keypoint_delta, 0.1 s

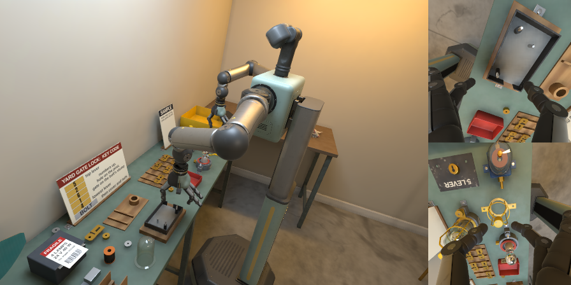R 117 641 1458, 1 100 -1, 93 -1 -37, 42, tips 0 -31 145, 23 103 129, 0 29 146, -23 103 129. L -41 725 829, 0 100 1, -100 0 -2, 88, tips 0 54 145, 23 -101 131, 0 -52 147, -23 -102 129. Base. Camera 824, 8 46 89, 99 -16 0

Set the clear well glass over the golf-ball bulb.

R500500500496500502504500498t500500500i500500499m500501500r500499500 L485492448505500495496500501t500499500i500498498m500499500r500500500 B500500500
